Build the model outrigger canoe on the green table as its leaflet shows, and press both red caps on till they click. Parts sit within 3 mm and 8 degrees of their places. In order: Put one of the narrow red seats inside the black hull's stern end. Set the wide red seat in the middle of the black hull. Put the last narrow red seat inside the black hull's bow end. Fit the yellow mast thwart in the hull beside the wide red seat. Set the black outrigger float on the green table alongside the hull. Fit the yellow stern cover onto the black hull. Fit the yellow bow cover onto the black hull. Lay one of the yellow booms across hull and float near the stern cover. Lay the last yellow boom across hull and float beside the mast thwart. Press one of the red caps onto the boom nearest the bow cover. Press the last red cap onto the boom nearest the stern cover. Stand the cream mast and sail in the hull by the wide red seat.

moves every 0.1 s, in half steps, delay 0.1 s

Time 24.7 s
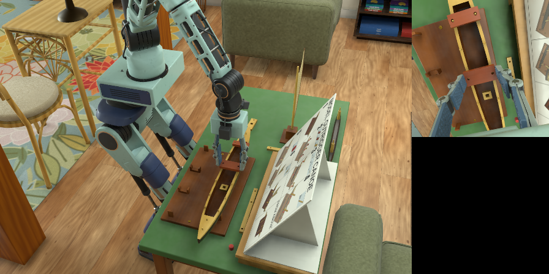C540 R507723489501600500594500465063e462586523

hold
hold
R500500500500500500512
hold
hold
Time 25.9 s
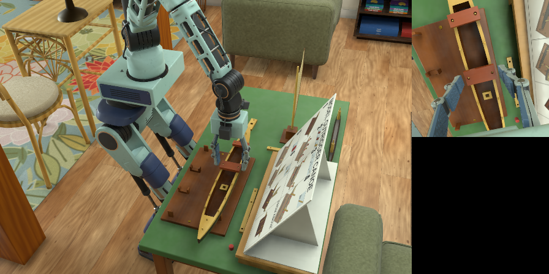C540 R507722489501600500594500465075e462586523

R517484512500506500500
R533482525500510500500
R547478540500518500491
R565474554500528500500
R579472563500538500474
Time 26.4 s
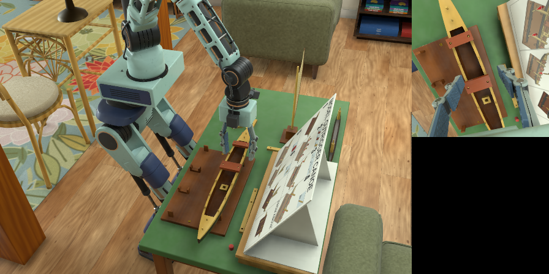C540 R515717496501600500589500455068e464583529

R587474569502546500500
R592480572502552500471
R596494571500556500500
R599510568500558500490
R603528557500560500500
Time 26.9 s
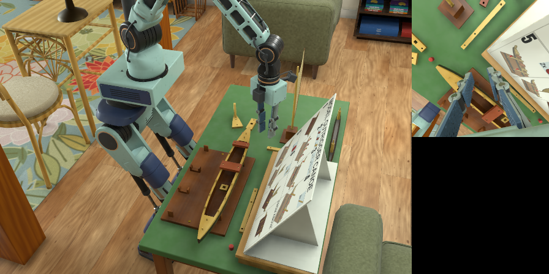C540 R539712516500600500559500420030e478583540

R604542545500560500500
R605552534500556500500
R603554526500550498500
R594550520500542498500
R582546517499534496500
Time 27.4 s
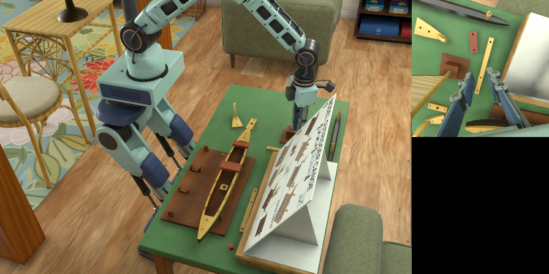C540 R568724526499600501512501401028e501598546

R564538509499522496500
R547528505500514498500
R527522502500508498500
R511518502
R502508500
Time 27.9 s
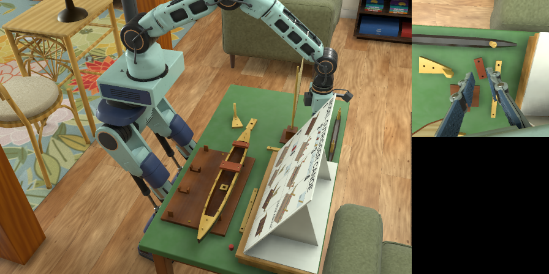C540 R581733529500600500496500400028e512612549

hold
hold
R500510498
R498520499
R498534499
R500538498
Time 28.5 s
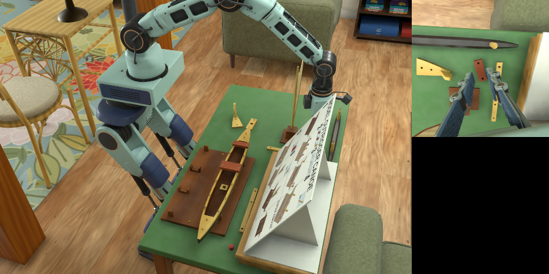C540 R581736529500600500496500400028e513614548

R500534498
R498526500
R500514500
hold
hold
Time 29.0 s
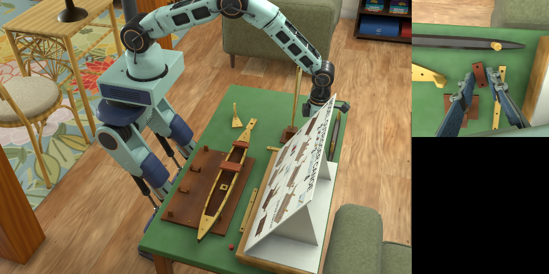C540 R581743528500600500496500400028e515619548

R500498500500500500472
hold
hold
hold
hold
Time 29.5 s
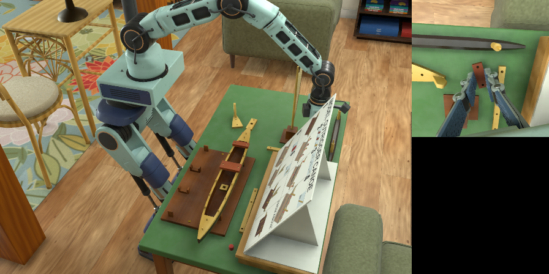C540 R581743528500600500496500400019e515619548

hold
R498486500
R494468499
R478450495500502500500
R458438490500504500500
R428430483500506500500
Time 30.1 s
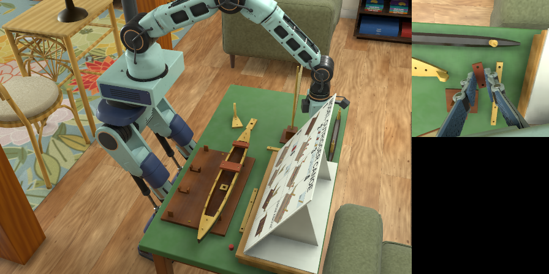C540 R579737528501600500496500400019e512613548

R406430478500508502500
R394436472502508501500
R391444465502508501500
R390456453500510502500
R393466440501510504500
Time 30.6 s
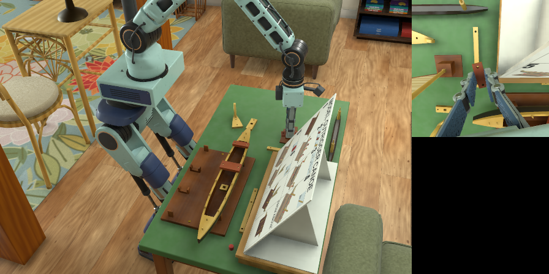C540 R554720521502600500489500401019e494591547

R402480421501510504500
R413494406500512502500
R418502399500512500500
R421504396500510500500
R425504395498510500500
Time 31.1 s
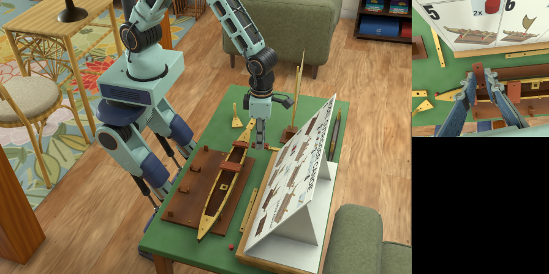C540 R529715499501600500479501402019e479584539

R425504395499510502500
R422502393498510500500
R425504397500510500500
R425504395498510500500
R428506398498508500500
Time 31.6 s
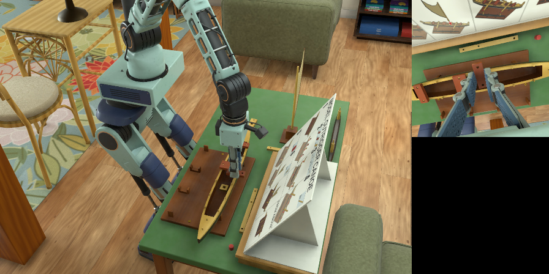C540 R508716471501600500470501405019e471588525

R435504411498506500500
R448504428
R465506449498502500500
R478508468
R490514486
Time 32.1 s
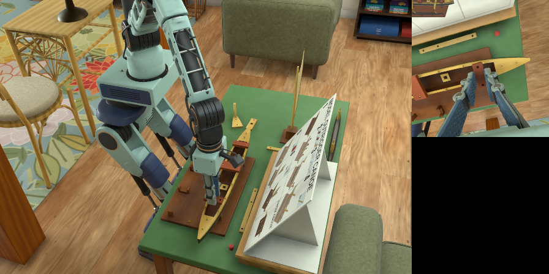C540 R493717449501600500465501406019e465596514

R497520497
R502516501
hold
hold
hold
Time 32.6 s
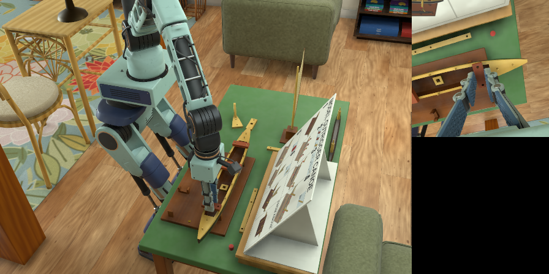C540 R492721447501600499465500406019e465598512

R500504500
R500510500
R500512500
R500512500
R500510500
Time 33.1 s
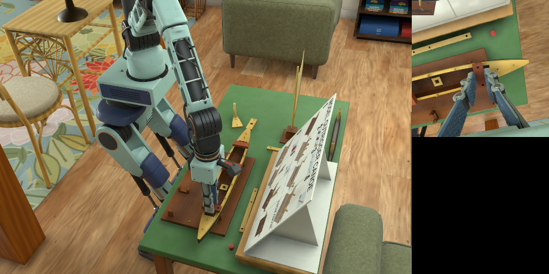C540 R492722447501600500465500406019e465599512

R500510500
hold
hold
R500500500500500500512
hold
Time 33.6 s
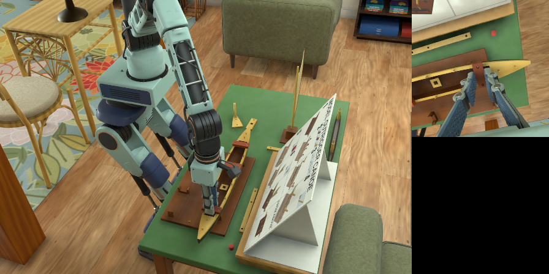C540 R492724447501600500465500406019e465599511

hold
hold
hold
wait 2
R500488500
R500478502
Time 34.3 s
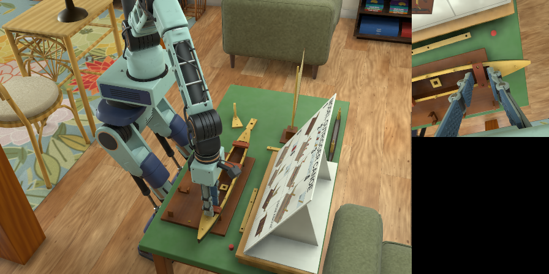C540 R492724447501600500465500406031e465599511

R503478514
R505482530
R511480553
R516476574500502500513
R520474600
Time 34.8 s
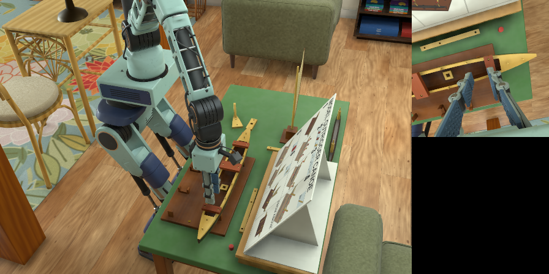C540 R493718456501600499465500406031e465593516

R520474617502502500531
R520476625502502500500
R519480627502504500523
R515486628
R511494629502502501509
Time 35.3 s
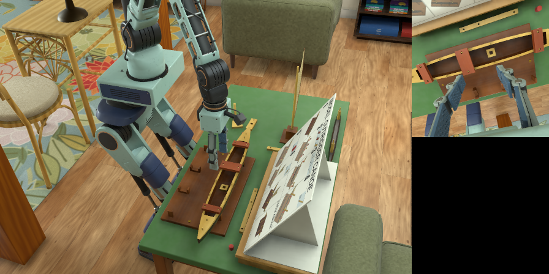C540 R498712488502600499462500407075e464579536

R508510628502502501500
R512526625502504501500
R525536619
R541540618502502500500
R554540610502502500500
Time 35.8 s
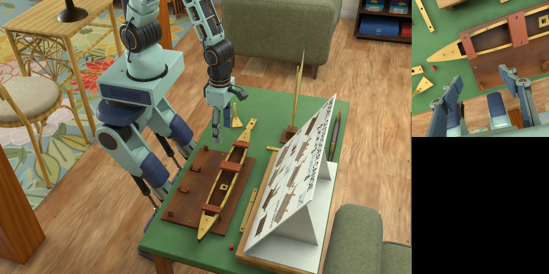C540 R503717522501600499460499408078e466573552

R561538607502504500500
R565536608
R566534603502502500500
R565532597
R563528590
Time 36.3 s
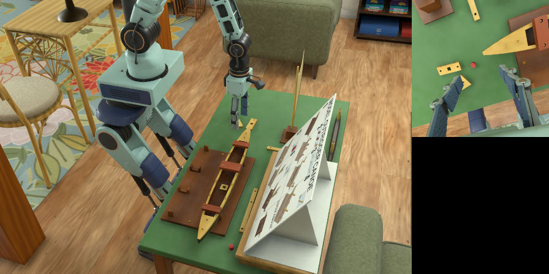C540 R519727551500600499458499409078e482577562

R550522570
R535518551
R521516528
R511514512
R502510501
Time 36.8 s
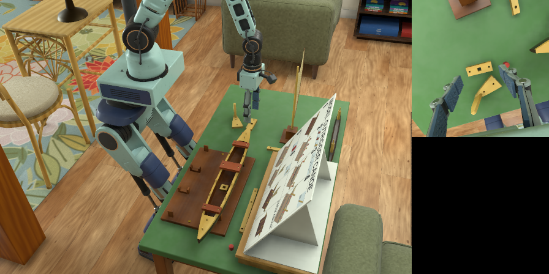C540 R529733565500600500458500409078e492583571

hold
hold
hold
R500510500
R500522500
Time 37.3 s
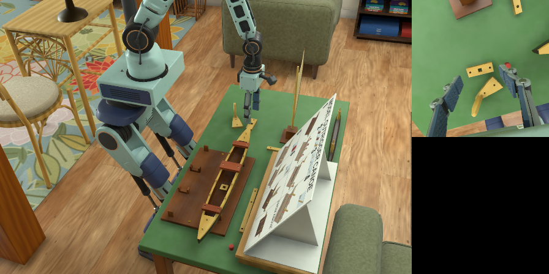C540 R530734565500600500458500409078e493584570

R500534500500502500500
R498538500
R500534500
R500526500
R500514500
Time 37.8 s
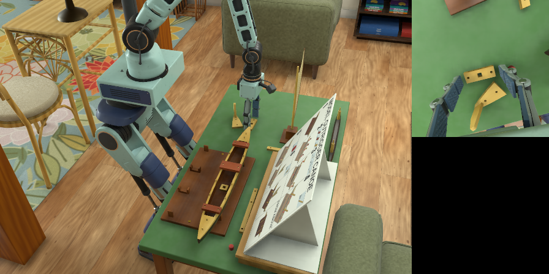C540 R530742565500600500457500410078e500590570

hold
hold
R500500500500500500474
hold
hold
hold
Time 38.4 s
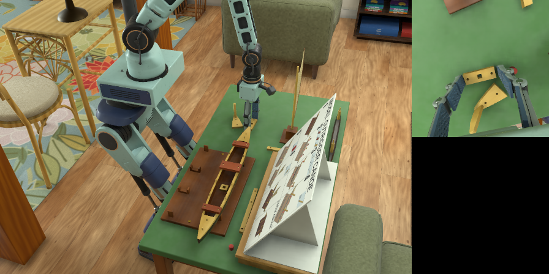C540 R529744565500600500457500410066e501591569

hold
hold
R500490500500500500490
R497478497500502500500
R491466490500506500500
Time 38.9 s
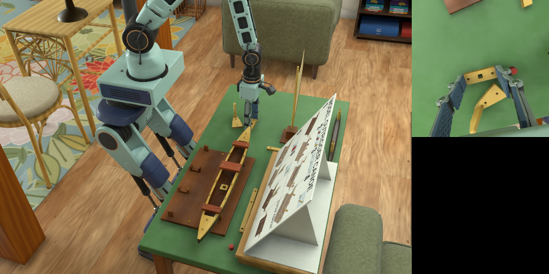C540 R529743565500600500457500410063e500590570

R487458479500512500500
R479442466500520500500
R472430451500528500500
R467426434500538500500
R467432417500546502500
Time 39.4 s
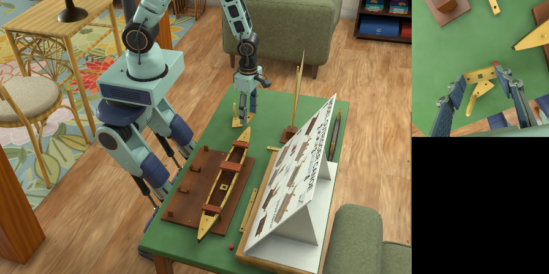C540 R525729558501600500444501417063e488580568

R466450401500550502500
R467468389500556500500
R467482380498560500500
R468490378499560502500
R468496378498560500500
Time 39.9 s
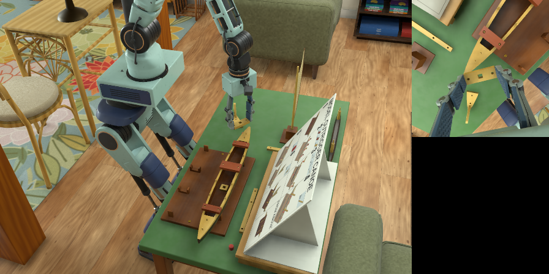C540 R516717531501600500412501453063e476575560

R469498380498560500500
R467498380498558500500
R469500380498554500500
R469502382498548500500
R471504390498542500500
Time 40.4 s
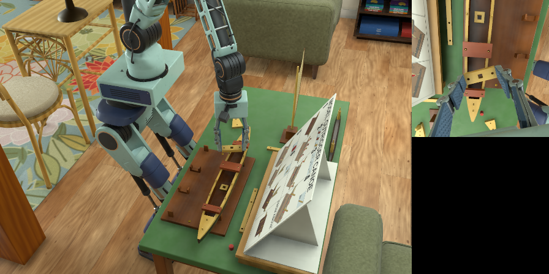C540 R508716498501600500400501507063e479580548

R475504405498532500500
R479504423498522499500
R487504448498514499500
R492508469498508500500
R497514486
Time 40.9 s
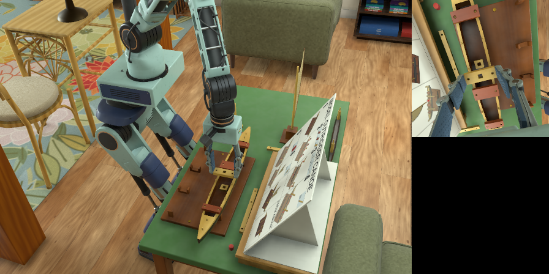C540 R502717475501600500406501534063e481587536

R499520496
R500514500
hold
hold
hold
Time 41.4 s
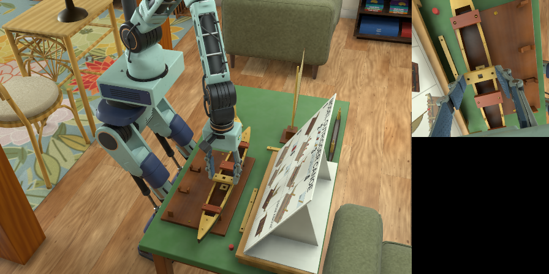C540 R501720473500600499406501535063e483590533

R500504502
R499510504
R499512502502500501500
R500512500
R502512500
R500512500
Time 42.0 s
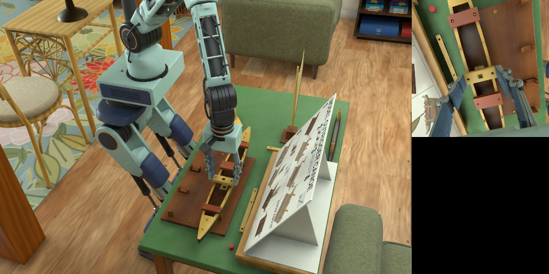C540 R501723473500600501406499535063e484591532

hold
hold
hold
R500500500500500500512
hold
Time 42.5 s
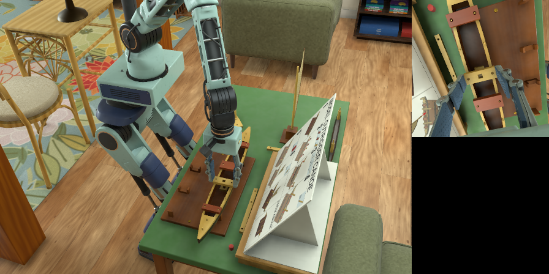C540 R501724473500600500406500535063e484592532

hold
hold
hold
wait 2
R500490500
R502480501
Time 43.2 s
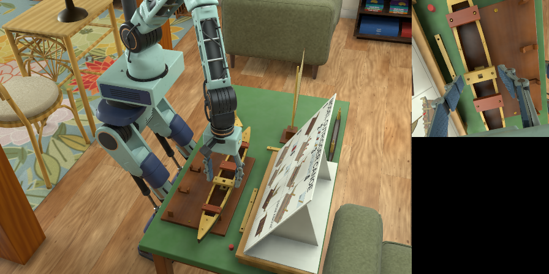C540 R501724473500600500406500535075e484592532

R508478508
R516482517
R529482534
R543478549500500500494
R561472563
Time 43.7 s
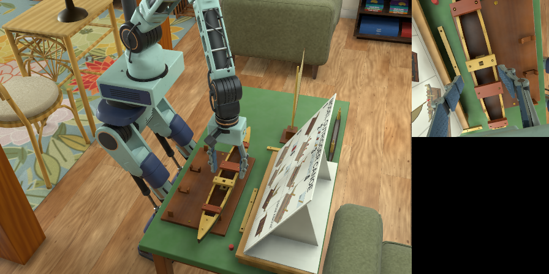C540 R506719479500600500406500535075e484588536

R572468575500500500484
R580468581
R582470583500500500483
R587474580
R591476579502500500492
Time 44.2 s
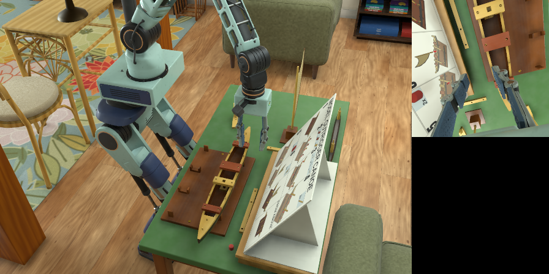C540 R526710500500600500406500535047e487583552

R596480573501500498500
R601488566
R607500558
R611514549
R611528543
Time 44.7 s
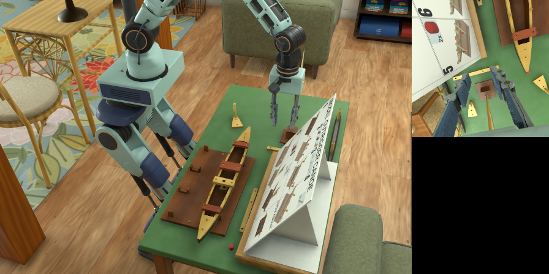C540 R553707518500600500406500535044e495587563

R608538539
R605546540
R602550545
R597552552
R594552557
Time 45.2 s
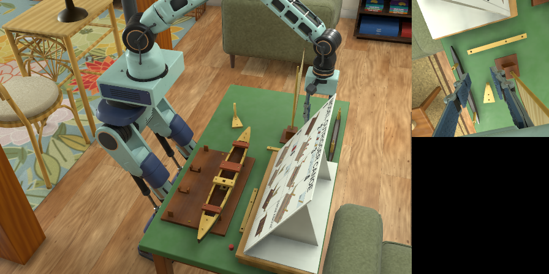C540 R582718530499600501406499535044e512606566

R584550556499498496500
R572546550
R555536540
R540528527
R522520515
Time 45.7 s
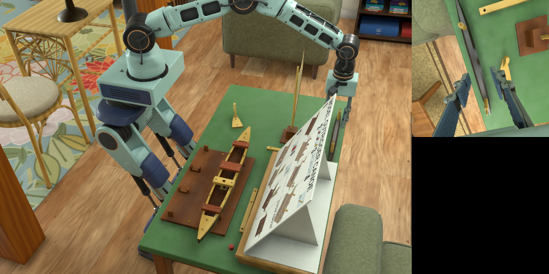C540 R601730544500600500406500535044e523627569

R510518506
hold
R502502500
hold
hold
R498510500
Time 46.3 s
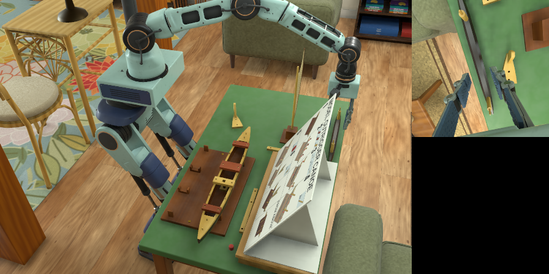C540 R603733545501600500406501535044e525632569

R498520500500500502500
R498534500
R500540500
R500536500
R500526500
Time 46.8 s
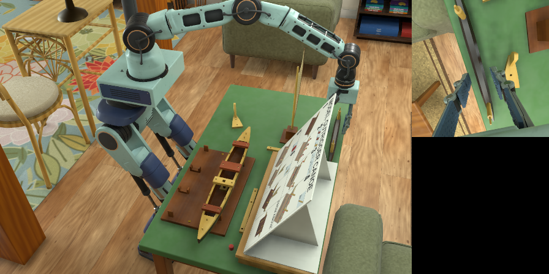C540 R603739545500600500406500535044e526637569

R500512500
hold
R500500500
R500500500500500500460
R500500500500500500460
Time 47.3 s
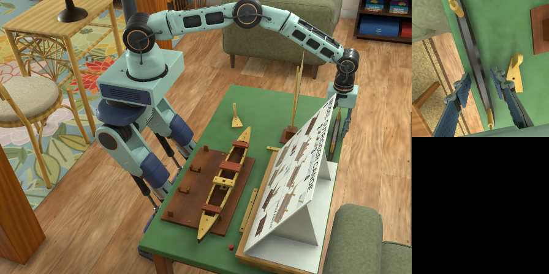C540 R603743545500600500406500535044e526639569

R500500500500500500460
R500500500500500500463
hold
hold
hold
